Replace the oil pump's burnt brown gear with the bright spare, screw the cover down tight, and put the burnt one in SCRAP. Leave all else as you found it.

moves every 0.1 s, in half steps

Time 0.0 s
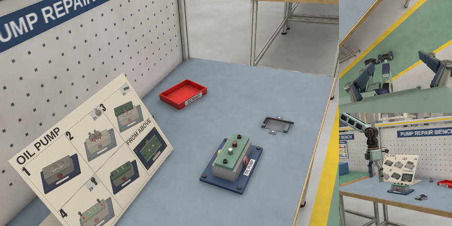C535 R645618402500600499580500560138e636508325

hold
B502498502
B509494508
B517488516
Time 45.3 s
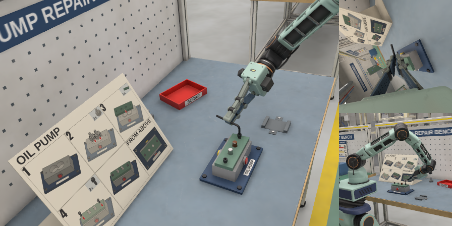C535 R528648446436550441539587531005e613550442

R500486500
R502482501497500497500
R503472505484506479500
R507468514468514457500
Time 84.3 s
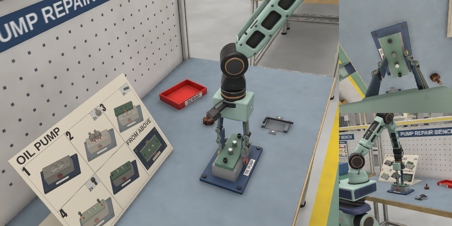C535 R526658423500600500412500548053e583522413

R500500500500500500514
hold
hold
hold
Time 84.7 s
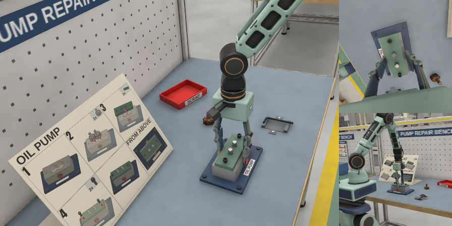C535 R526658423501600500412500548068e583522413

hold
hold
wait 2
R500488500
R502472501499504502500
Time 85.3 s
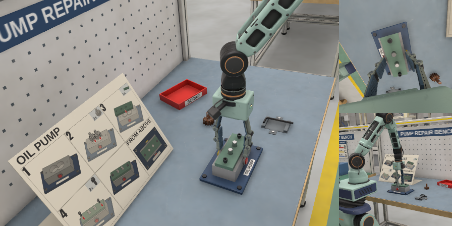C535 R526657423500600500412500548068e584522413

R506456505499514502500
R511450512497528500460
R516468519494550500460
R523490525492566501460
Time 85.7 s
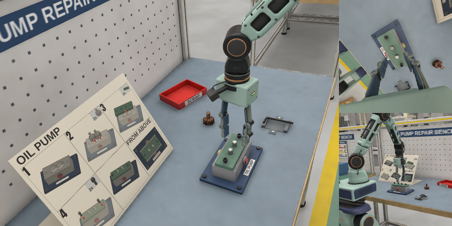C535 R529648426499600497430501571050e589517408

R528504526490572502461
R528506529492574501500e518500507
R528506529490576499500
R528506529488574498500
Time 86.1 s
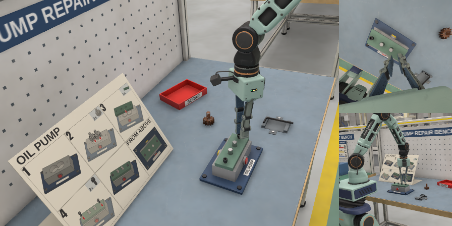C535 R535649432495600491478507597017e592517409

R528506526490574497500
R528506526488574495500
R527504528488572495500
R528504529487572494500
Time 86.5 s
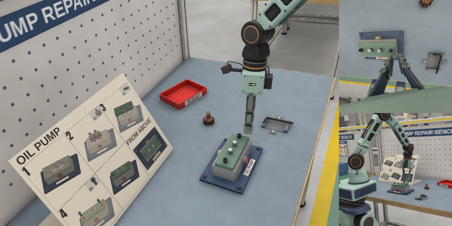C535 R540650437493599487526515595017e594518411

R528506529488574493500
R527506528486574491500
R528506526486572491500
R529506527485572490500
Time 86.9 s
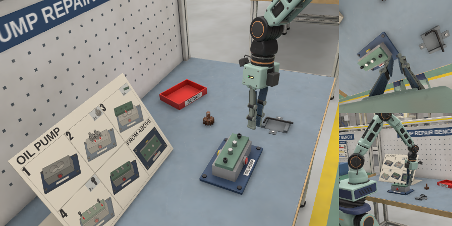C535 R547652444490598481578520560017e594519413

R527506528485572490500
R527506528485572487500
R528506526485570487500
R528506526483570486500
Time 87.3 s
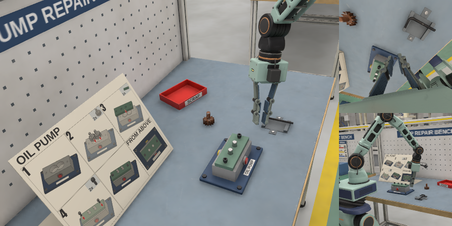C535 R553653450487596475598516508017e594521416

R528504529483570486500e502514520
R527504528482570485500e502514520
R528506526483570483500e497516519
R528506526481570482500
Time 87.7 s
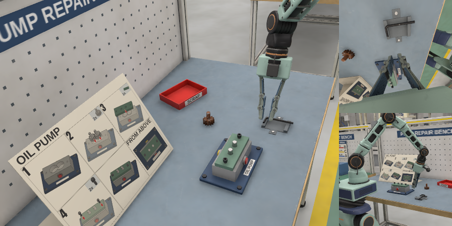C535 R558654455484594471592504462017e594524420

R528506526481570482500
R527506528481568482500
R527506528480568480500
R527506528480568478500
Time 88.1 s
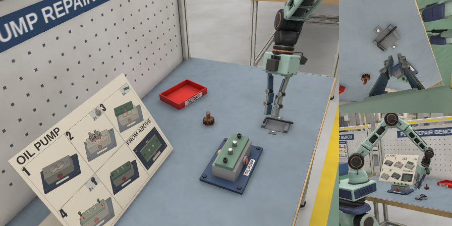C535 R564655461481592466560483422017e592529424

R529506527478568476500
R528506526478568476500
R527506528478568476500
R527506528478566476500
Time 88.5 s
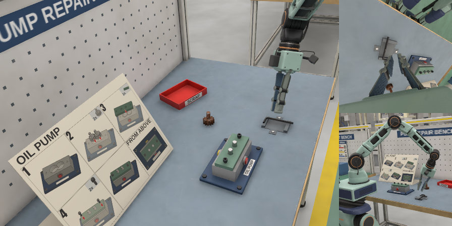C535 R570656467478589460504460408017e590534429

R528506526478564474500
R526510525479560475500
R519526518483548480500
R512540513489530488500
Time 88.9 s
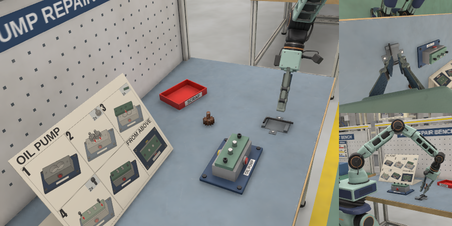C535 R575660472476587456462450422017e589542435

R505536507495514493500
R502524501
R500512500
hold
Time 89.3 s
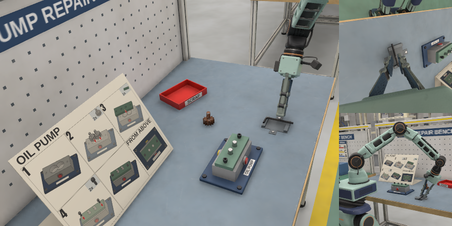C535 R575665473476587456458450424017e588546437

hold
hold
hold
R500504497
R498508496499502502500
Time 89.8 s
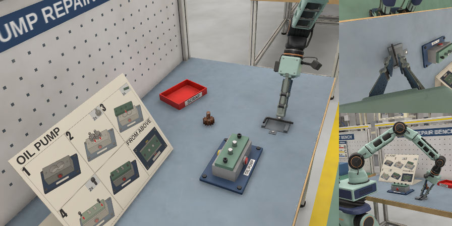C535 R575665472476587456458450424017e588546437

R494516495
R492520494
R494516492
R497510495502500501500
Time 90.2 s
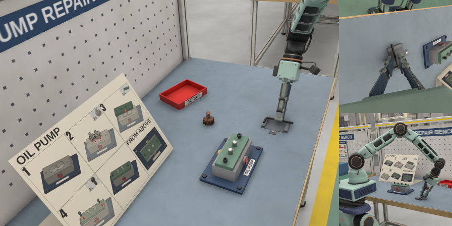C535 R574668471475586456458450425017e588548438

R498506499
hold
R500502500500500500483
hold
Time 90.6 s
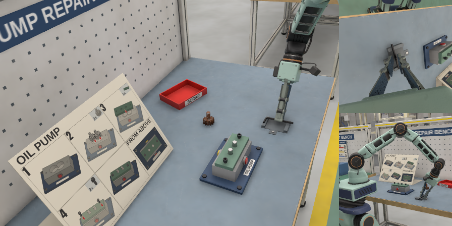C535 R574669471475586457458450424012e588548438

hold
hold
hold
hold
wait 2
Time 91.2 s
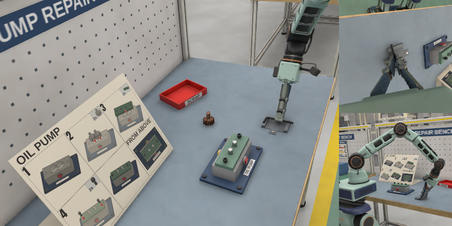C535 R574669471475586456458450424005e588548438

R500484500
R500462500
R498432499500498500500e508458475
R497414497502492501500e510448467
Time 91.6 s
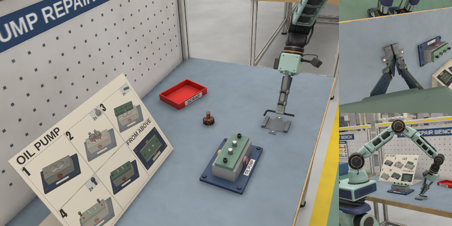C535 R574659471475587457459450424005e589543435

R494418492510472506500
R487436484519450511500
R484462481525438513500
R485486480525434513500
